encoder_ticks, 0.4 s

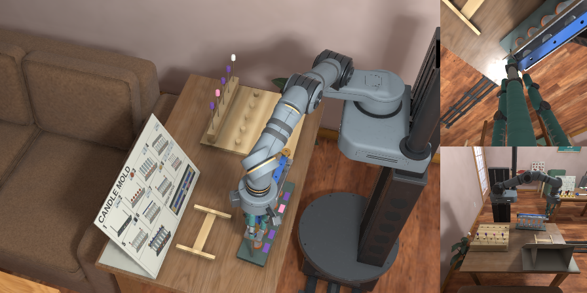R joints -4 -71 57 49 -25 87 53, 347 489 199, 0 1 -100, -6 -100 -1, 37. Torso joints 800. Base. Camera 241 1234 1498, 16 -60 -78, -97 -25 -1
2002,1245,2694,2609,1758,3043,2647,37,800,0,0,2048

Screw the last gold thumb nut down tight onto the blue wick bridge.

1978,1271,2671,2654,1769,3014,2051,37,799,0,0,2048
